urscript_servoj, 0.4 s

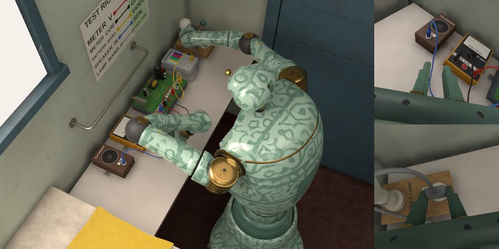R joints 87 32 -88 51 75 -106 -41, 662 -456 94, 12 -68 -72, -99 -17 0, 33. L joints 116 13 -122 132 113 -136 29, 434 154 158, 61 48 -63, 62 -79 1, 22. Torso joints 257. Base. Camera -267 835 1684, 36 -44 -82, -80 -60 -3
servoj([1.5210, 0.5522, -1.5444, 0.8870, 1.3090, -1.8586, -0.7106]) # right
rq_move(179) # right
servoj([2.0183, 0.2285, -2.1209, 2.3038, 1.9681, -2.3744, 0.5106]) # left
rq_move(204) # left
set_torso([0.257])
set_base([0.000, 0.000, 0.0000])

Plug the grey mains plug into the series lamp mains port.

servoj([1.5043, 0.5375, -1.5518, 0.8164, 1.2647, -1.7865, -0.7655]) # right
rq_move(202) # right
